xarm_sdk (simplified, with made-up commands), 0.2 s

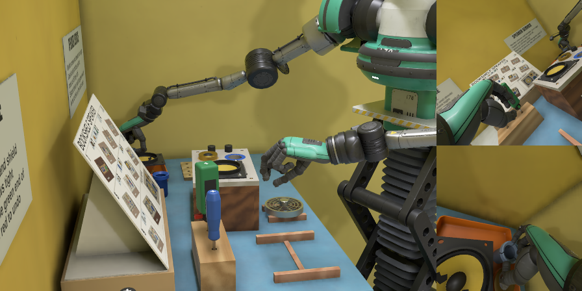R 488 -699 59, 2 -2 -100, 67 -74 3, 26, tips 16 19 107, 16 75 108, 6 45 63, -10 43 56, -22 42 51. L 451 16 190, 41 -42 -81, -56 58 -59, 10, tips 15 -34 125, 24 -60 126, 6 -59 126, -10 -40 66, -22 -39 60. Base. Camera 1107 858 593, -50 -81 -30, -85 53 -2
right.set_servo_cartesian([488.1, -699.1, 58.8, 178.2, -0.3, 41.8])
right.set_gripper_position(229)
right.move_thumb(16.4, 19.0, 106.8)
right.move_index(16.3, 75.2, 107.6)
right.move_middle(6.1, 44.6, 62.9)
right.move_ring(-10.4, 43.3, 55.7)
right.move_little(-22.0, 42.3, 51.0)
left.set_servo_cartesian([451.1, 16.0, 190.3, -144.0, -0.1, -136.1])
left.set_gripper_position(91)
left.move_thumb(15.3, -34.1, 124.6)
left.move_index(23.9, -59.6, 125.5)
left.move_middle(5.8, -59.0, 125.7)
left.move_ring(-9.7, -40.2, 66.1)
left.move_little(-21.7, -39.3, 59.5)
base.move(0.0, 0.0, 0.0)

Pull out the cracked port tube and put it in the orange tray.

right.set_servo_cartesian([488.2, -699.1, 59.4, 178.2, -0.2, 41.8])
right.set_gripper_position(221)
right.move_thumb(16.4, 18.0, 106.8)
right.move_index(16.3, 76.2, 107.6)
right.move_middle(6.1, 43.9, 63.5)
right.move_ring(-10.2, 42.7, 55.6)
right.move_little(-21.5, 41.8, 51.2)
left.set_servo_cartesian([451.1, 15.9, 190.2, -144.0, -0.1, -136.1])
left.set_gripper_position(93)
left.move_thumb(15.0, -33.9, 125.1)
left.move_index(24.0, -59.7, 125.6)
left.move_middle(5.8, -59.2, 125.8)
left.move_ring(-9.8, -40.3, 66.4)
left.move_little(-21.5, -39.3, 59.6)
base.move(0.1, -0.1, 0.0)
